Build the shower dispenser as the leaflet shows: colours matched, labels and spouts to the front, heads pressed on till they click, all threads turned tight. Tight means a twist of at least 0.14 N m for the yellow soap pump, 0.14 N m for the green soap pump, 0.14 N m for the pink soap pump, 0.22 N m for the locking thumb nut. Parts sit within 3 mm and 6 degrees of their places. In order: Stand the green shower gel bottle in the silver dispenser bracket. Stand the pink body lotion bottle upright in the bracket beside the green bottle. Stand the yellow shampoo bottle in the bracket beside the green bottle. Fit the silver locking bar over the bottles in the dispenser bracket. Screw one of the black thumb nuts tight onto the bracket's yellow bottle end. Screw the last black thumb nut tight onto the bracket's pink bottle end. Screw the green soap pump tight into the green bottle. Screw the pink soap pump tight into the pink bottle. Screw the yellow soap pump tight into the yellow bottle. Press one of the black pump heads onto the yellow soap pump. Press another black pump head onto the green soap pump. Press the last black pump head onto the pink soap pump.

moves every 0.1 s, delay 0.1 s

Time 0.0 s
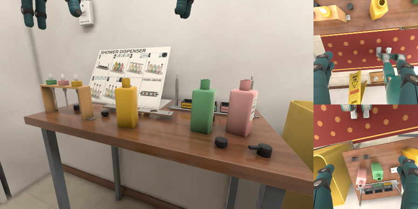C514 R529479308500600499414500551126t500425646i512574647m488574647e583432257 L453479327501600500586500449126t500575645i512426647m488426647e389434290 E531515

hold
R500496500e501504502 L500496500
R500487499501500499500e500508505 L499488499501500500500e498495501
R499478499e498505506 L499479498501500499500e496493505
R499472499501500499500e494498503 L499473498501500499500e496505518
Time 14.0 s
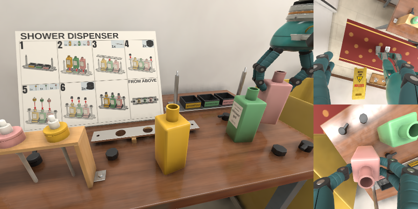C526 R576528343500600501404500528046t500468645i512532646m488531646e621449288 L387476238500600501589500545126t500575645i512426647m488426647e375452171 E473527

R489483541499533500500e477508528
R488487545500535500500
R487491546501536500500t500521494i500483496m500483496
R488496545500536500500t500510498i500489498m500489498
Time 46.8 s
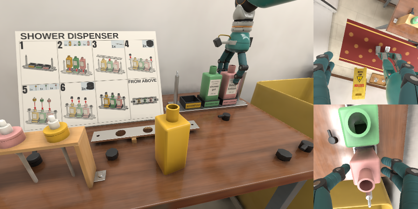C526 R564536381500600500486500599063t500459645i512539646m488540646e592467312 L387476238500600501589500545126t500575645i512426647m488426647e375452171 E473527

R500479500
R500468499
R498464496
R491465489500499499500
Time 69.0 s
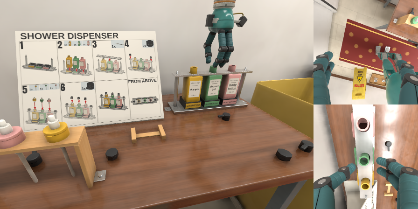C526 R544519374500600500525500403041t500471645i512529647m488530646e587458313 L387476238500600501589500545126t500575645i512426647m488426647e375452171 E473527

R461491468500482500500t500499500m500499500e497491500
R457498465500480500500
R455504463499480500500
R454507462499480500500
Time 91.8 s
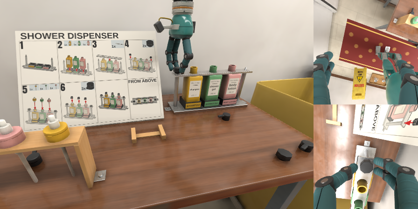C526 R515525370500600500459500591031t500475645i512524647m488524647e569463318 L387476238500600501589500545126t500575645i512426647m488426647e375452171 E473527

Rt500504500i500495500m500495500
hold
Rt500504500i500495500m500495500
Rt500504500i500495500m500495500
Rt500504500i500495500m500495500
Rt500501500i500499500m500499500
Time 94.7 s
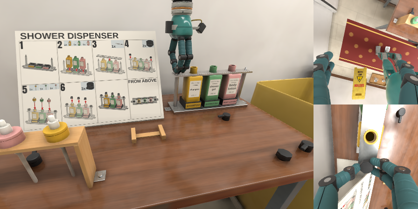C526 R514526371500600500516500401018t500481645i512517646m488517646e568461318 L387476238500600501589500545126t500575645i512426647m488426647e375452171 E473527

R501499500499556501500
R500500499499556500500
R500500499499556500500
R500500499500557500500
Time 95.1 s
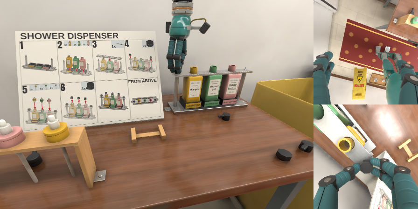C526 R515526371500600500438500422018t500481645i512517646m488517646e568461318 L387476238500600501589500545126t500575645i512426647m488426647e375452171 E473527

R500499499500557500500
R500499499499556501500
R500500499499555501500
R500500499499551500500e500495500
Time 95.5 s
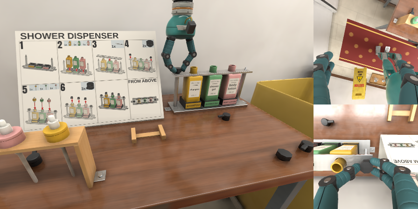C526 R515526371500600500400500494018t500481645i512517646m488517646e568460318 L387476238500600501589500545126t500575645i512426647m488426647e375452171 E473527

R500500499500544500500
R500499500500531500500
R500499500500514501500
hold
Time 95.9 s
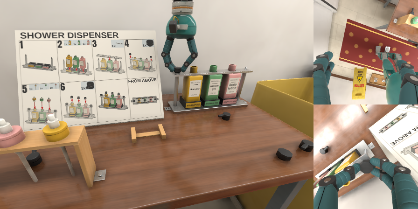C526 R515525370500600500408500539018t500481645i512517646m488517646e568458318 L387476238500600501589500545126t500575645i512426647m488426647e375451171 E473527

R500500500500500500500
hold
hold
Rt500509497i500493498m500493498
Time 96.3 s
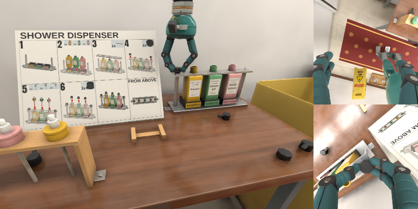C526 R515525370500600500408500539018t500481645i512517646m488517646e568458318 L386476238500600501589500545126t500575645i512426647m488426647e375451171 E473527

R500499500500499500500t500501500i500499500m500499500
R500499500500497500500t500498500i500501500m500501500
R500500500500493500500t500497500i500503500m500503500
R500500500500482500500t500497499i500504499m500504499
R500500500501470500500t500497500
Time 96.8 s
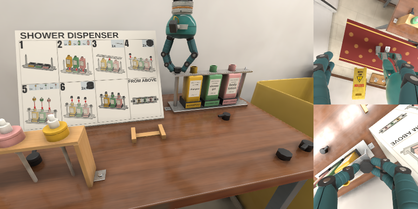C526 R515525370500600500405500531024t500479645i512519647m488519647e568459318 L387476238500600501589500545126t500575645i512426647m488426647e375451171 E473527

R500500500501457500500t500499500i500503500m500503500
R501500501500447500500t500499500i500503500m500503500
R500500501500441500500t500499500
R500500501501440500500
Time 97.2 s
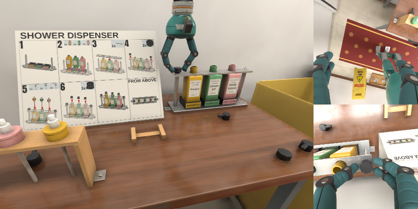C526 R515525371500600500407500464029t500477645i512523646m488523646e568460318 L387476238500600501589499545126t500575645i512426647m488426647e375451171 E473527

R500500500501440500500
R500500500501441499500t500499500
R499500500501441499500
R499500500500441500500
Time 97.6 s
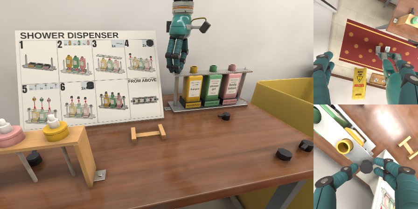C526 R515525371500600500470500405031t500476645i512524646m488524646e568461318 L387476238500600501589500545126t500575645i512426647m488426647e375451171 E473527

R499500500500440500500
R499500500501440500500
R500500500501441500500
R500500500501441500500
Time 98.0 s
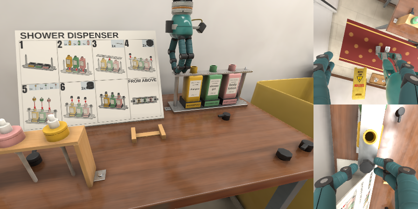C526 R514525371499600500555500417031t500475645i512524646m488524646e568462318 L387476238500600501589500545126t500575645i512426647m488426647e375451171 E473527

R500500500501441499500
R499500499501440499500
R499500499500440500500e500498499
R500500499500441500500
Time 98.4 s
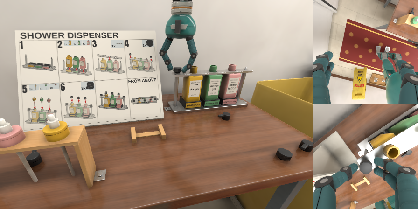C526 R514525371500600500600500491031t500475645i512524646m488524646e568462318 L386476238500600501589500545126t500575645i512426647m488426647e375451171 E473527

R500499500501441500500
R501501500501441500500
R501500500500441500500
R501500499500441499500
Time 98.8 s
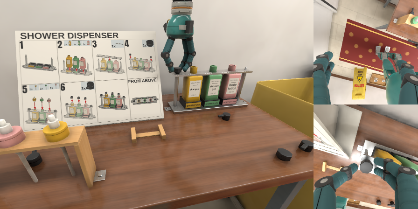C526 R514525370500600500570500571031t500475645i512524646m488524646e568462318 L387476238500600501589499545126t500575645i512426647m488426647e375451171 E473527

R500500499501440500500
R500500500501442500500
R501500501501450500500
R500500500500459500500
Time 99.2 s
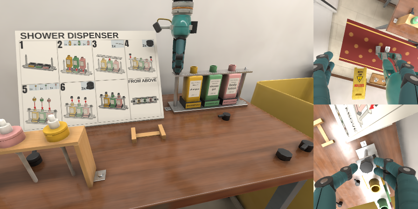C526 R515525370500600500491500600031t500475645i512524646m488524646e569463318 L387476238500600501589499545126t500575645i512426647m488426647e375451171 E473527

R500500500500476500500
hold
hold
hold
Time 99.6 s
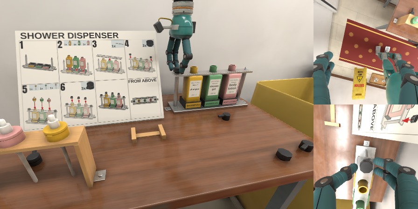C526 R515525370500600500463500593031t500475645i512524646m488524646e569463318 L387476238500600501589500545126t500575645i512426647m488426647e375451171 E473527

Rt500504500i500496500m500496500
hold
Rt500504501
Rt500503501i500496501m500496501
Rt500504500i500496500m500496500
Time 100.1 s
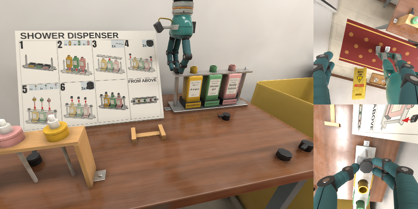C526 R515525370500600500463500593024t500479646i512520646m488520646e569463318 L387476238500600501589500545126t500575645i512426647m488426647e375451171 E473527

Rt500499500i500496500m500495500
Rt500499500i500499500m500498500
Rt500508497i500495498m500495498
Rt500516494i500490496m500491496
Rt500521492i500486495m500487495
R500499500500507500500t500519492
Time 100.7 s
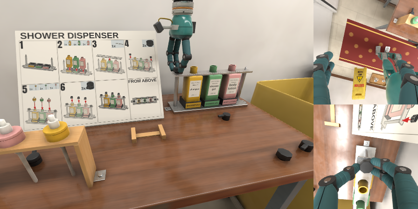C526 R515525370500600500463500593019t500481645i512518646m488517646e569463318 L387476238500600501589500545126t500575645i512426647m488426647e375451171 E473527

R500499500500521500500
R499499500500537500500t500517493i500486495m500487495
R499499500500550500500
R499499501500557500500
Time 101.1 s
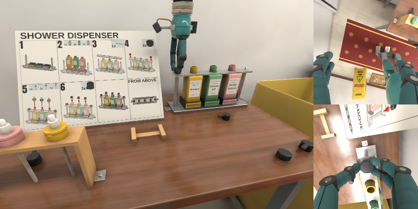C526 R515525370500600500513500599018t500482645i512518646m488517646e569463318 L387476238500600501589500545126t500575645i512426647m488426647e375451171 E473527

R500499501499559501500
R500499501499560501500e499495500
R500500501500560500500
R500500501500561500500
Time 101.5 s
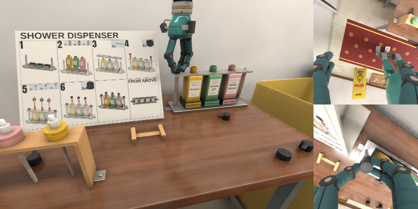C526 R514525370500600500585500553018t500482645i512517646m488517646e568462318 L387476238500600501589500545126t500575645i512426647m488426647e375451171 E473527

R500500501499561500500
R501500501499560500500
R501500501500560500500
R501499501500560500500
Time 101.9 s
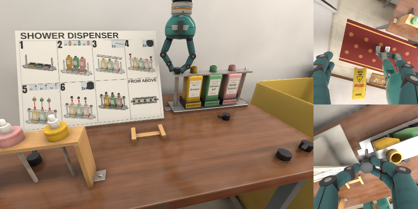C526 R514526371500600500594500466018t500482645i512517646m488517646e568462318 L386476238500600501589499545126t500575645i512426647m488426647e375451171 E473527

R501499500499560500500
R501500500499560500500
R501500500499560500500
R501499500499560500500
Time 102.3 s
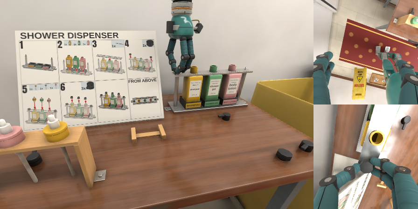C526 R514526371500600500532500405018t500482645i512517646m488517646e568461318 L387476238500600501589500545126t500575645i512426647m488426647e375451171 E473527

R501500500499560500500
R501500499500560500500
R501499499500560500500
R501499499499560501500
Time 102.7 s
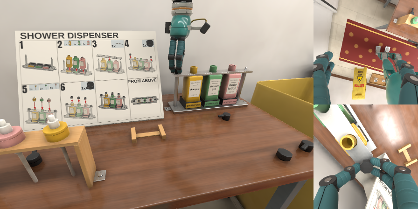C526 R515526371500600500446500416018t500482645i512517646m488517646e568461318 L387476238500600501589500545126t500575645i512426647m488426647e375451171 E473527

R501500499499560501500e500495499
R500500499499560500500
R500499499499560500500
R500500499499555500500
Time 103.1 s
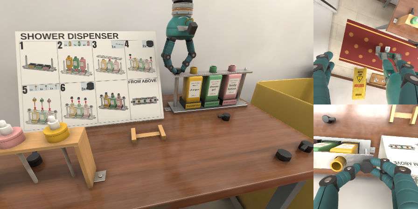C527 R517533367500600500400500491018t500482645i512517646m488517646e570467314 L388483235500600501589499545126t500575645i512426647m488426647e376459169 E473527

R500499499500547501500
R500499499500533501500
R500499499500515500500
R500499500500504500500
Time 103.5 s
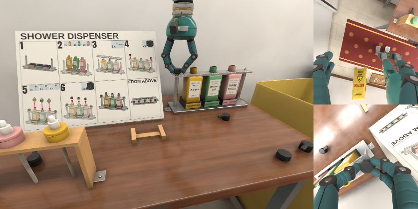C527 R517533367500600500408500539018t500482645i512517646m488517646e570466314 L388483235500600501589500545126t500575645i512426647m488426647e376459169 E473527

hold
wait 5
Rt500509497i500493498m500493498
R500499500500499500500t500499500i500499500m500499500
R500499500500496500500t500498500i500501500m500501500
